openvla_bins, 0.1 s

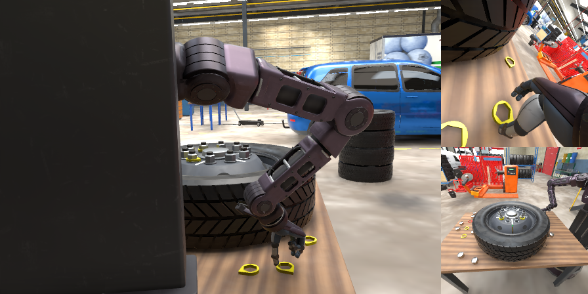R 165 275 894, 3 99 17, 80 -13 58, 55, tips 13 6 105, 20 73 105, 6 73 105, -8 34 55, -18 33 50. Base. Camera 463, -3 -98 -17

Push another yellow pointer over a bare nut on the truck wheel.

128 132 129 128 128 128 166 128 130 128 128 126 128 128 126 128 128 128 128 128 128 128 128 128 128
